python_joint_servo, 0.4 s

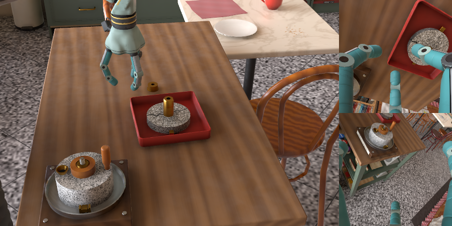R joints 13 60 38 116 -97 108 -150, 382 -359 1126, 49 78 -39, 85 -52 1, 142, tips 0 -82 147, 71 41 147, -71 41 147. L joints 102 40 -93 87 139 -118 -19, 545 246 1008, 0 0 -100, 28 96 0, 51, tips 0 36 147, 27 -16 147, -28 -16 147. Torso joints 328. Base. Camera 789 -715 1589, -11 81 -57, 99 14 0
right.servo_j([0.220, 1.047, 0.658, 2.017, -1.685, 1.887, -2.614])
right.gripper.move(0.142)
right.move_thumb(0.000, -0.082, 0.147)
right.move_index(0.071, 0.041, 0.147)
right.move_middle(-0.071, 0.041, 0.147)
left.servo_j([1.786, 0.703, -1.617, 1.521, 2.421, -2.052, -0.339])
left.gripper.move(0.051)
left.move_thumb(0.000, 0.036, 0.147)
left.move_index(0.027, -0.016, 0.147)
left.move_middle(-0.028, -0.016, 0.147)
torso.move(0.328)
base.move(0.000, 0.000, 0.000)

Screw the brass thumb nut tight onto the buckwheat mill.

left.servo_j([1.680, 0.864, -1.545, 1.334, 2.323, -2.089, -0.667])
left.gripper.move(0.046)
left.move_thumb(0.000, 0.031, 0.147)
left.move_index(0.027, -0.015, 0.146)
left.move_middle(-0.027, -0.015, 0.147)
